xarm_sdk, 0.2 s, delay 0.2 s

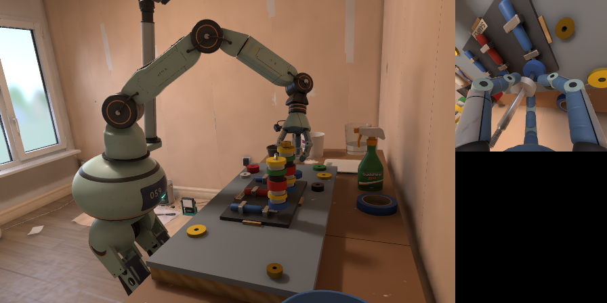R 530 134 910, 0 -43 -90, 86 46 -22, 36, tips 0 -28 146, 18 11 144, -25 14 146. Base. Camera 713 -817 1196, -39 88 -25, 92 38 -8
arm.set_servo_cartesian([530.3, 134.1, 909.6, -166.3, 21.9, 123.2])
arm.set_gripper_position(216)
arm.move_thumb(0.0, -27.8, 145.6)
arm.move_index(18.4, 10.7, 144.1)
arm.move_middle(-25.4, 14.0, 146.4)
base.move(0.0, 0.0, 0.0)

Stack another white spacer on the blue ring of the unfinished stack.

arm.set_servo_cartesian([528.7, 133.2, 875.2, -165.8, 22.8, 123.3])
arm.set_gripper_position(125)
arm.move_thumb(0.0, -25.7, 145.1)
arm.move_index(18.7, 10.9, 143.8)
arm.move_middle(-22.0, 10.6, 145.4)
base.move(0.0, 0.1, 0.0)
